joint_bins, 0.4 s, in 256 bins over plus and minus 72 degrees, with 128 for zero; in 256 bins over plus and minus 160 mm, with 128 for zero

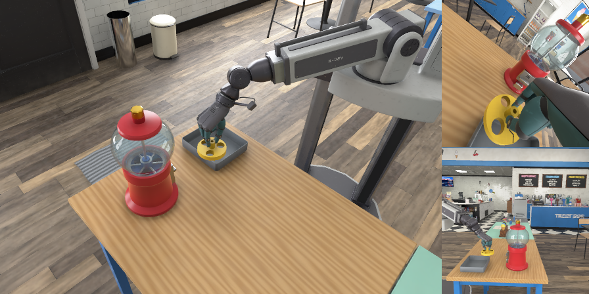R joints 50 76 14 24 -45 -40, 467 -396 117, 1 0 -100, 93 -38 1, 1, tips 15 32 122, 16 63 122, 7 33 70, -8 29 64, -17 31 56. Torso joints 692. Base. Camera 1153 -5 835, -65 -34 -68, -49 87 3

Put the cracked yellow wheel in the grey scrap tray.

146 126 141 145 111 85 0 128 128 128 128 128 128 128 128 128 128 128 128 128 128 128 128 128 128 128
